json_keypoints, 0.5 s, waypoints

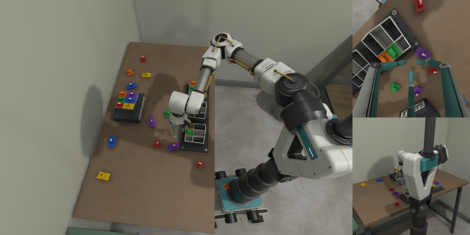R 437 -278 967, 0 0 -100, 98 18 0, 31, tips 0 -22 199, 20 11 199, -19 11 199. Base. Camera 503 196 1946, -6 -50 -86, -99 12 0
{"arm": {"points": [436.8, -277.9, 1087.0, 411.4, -282.2, 967.1, 461.8, -273.2, 967.0], "thumb": [0.0, -21.7, 199.3], "index": [19.6, 11.2, 199.4], "middle": [-18.9, 10.6, 199.2]}, "base": [0.0, 0.0, 0.000]}

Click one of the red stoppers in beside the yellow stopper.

{"arm": {"points": [555.7, -258.8, 1024.8, 537.4, -276.6, 904.7, 574.6, -240.3, 904.9], "thumb": [0.0, -22.4, 199.3], "index": [19.4, 10.6, 199.5], "middle": [-19.4, 10.8, 199.1]}, "base": [0.1, -0.1, 0.000]}
